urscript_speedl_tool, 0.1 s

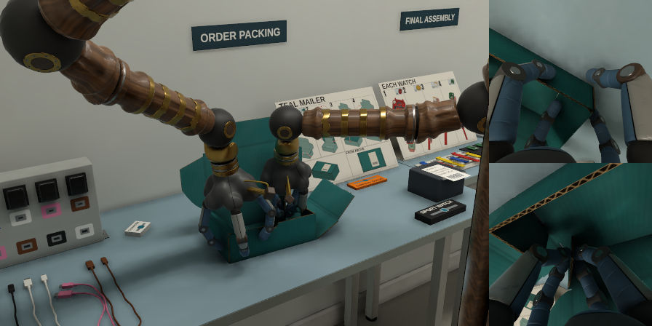R 90 546 1138, 1 94 33, -70 -23 68, 1, tips 0 -9 177, 11 3 178, 0 12 178, -10 0 176. L -28 535 978, 14 98 11, 14 9 -99, 63, tips 0 48 179, 51 4 179, 1 -35 177, -52 0 180. Base. Camera 590, -1 34 94, 100 4 0

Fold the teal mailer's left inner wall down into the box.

speedl(in_tool([0.000, -0.003, -0.004, 0.00, 0.00, 0.00]), a=5) # right
rq_move(255) # right
set_thumb([0.000, 0.000, 0.000]) # right
set_index([0.000, 0.000, 0.000]) # right
set_middle([0.000, 0.000, 0.000]) # right
set_ring([0.000, 0.000, 0.000]) # right
speedl(in_tool([0.000, 0.000, 0.000, 0.00, 0.00, 0.00]), a=5) # left
rq_move(163) # left
set_thumb([0.000, 0.000, 0.000]) # left
set_index([0.000, 0.000, 0.000]) # left
set_middle([0.005, -0.034, 0.000]) # left
set_ring([0.000, 0.000, 0.000]) # left
set_base([0.000, 0.000, 0.00])
